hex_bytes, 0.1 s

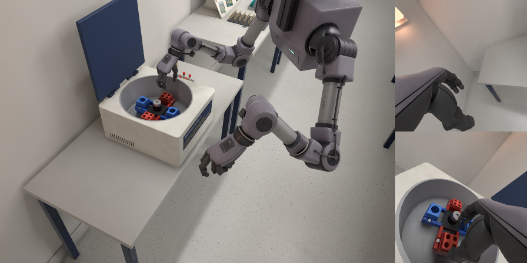R -104 949 1264, 1 100 0, -66 1 -75, 60, tips 15 9 124, 24 84 125, 5 85 125, -11 40 65, -27 38 59. L 91 782 617, 0 100 -1, 95 0 32, 62, tips 15 -8 125, 24 -85 125, 5 -85 126, -11 -40 66, -27 -38 59. Base. Camera 1183, 3 71 70, 100 -4 0

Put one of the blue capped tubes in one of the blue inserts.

6E87417EB8008028D15FA8008008008008008008008008008008008008008008008008008008008008005BD800800800800800800800800800800800800800800800800800800
